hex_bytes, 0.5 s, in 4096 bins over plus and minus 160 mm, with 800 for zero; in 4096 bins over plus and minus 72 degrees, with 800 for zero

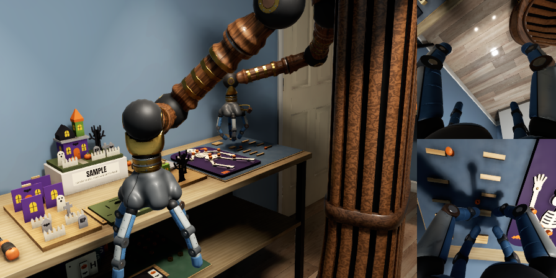R 101 485 1849, 0 100 0, -100 0 -8, 49, tips 0 -34 179, 35 0 179, 0 34 179, -34 0 178. L -135 432 730, 0 100 0, 53 0 85, 195, tips 0 110 179, 110 0 179, 0 -110 179, -110 0 179. Base. Camera 559, -1 26 97, 100 4 0

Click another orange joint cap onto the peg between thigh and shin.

8048A28BA806800864BF3800800800800800800800800800800800800800800800800800800000800800800800800800800800800800800800800800800
